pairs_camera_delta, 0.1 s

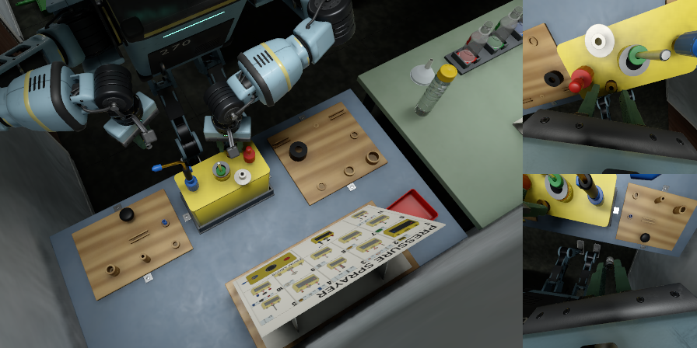R -280 -82 934, 1 39 92, -59 75 -31, 16. L -82 -71 1035, 0 40 91, -100 -1 1, 37. Base. Camera 1141, 0 -40 -92

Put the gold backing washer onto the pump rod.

R: position x=+0 y=+0 z=+0 grip=-4 | L: position x=-1 y=+3 z=+8 rotation rx=+0.3 ry=-0.1 rz=-0.2 | base forward=+0 left=+0 turn_left=+0.0
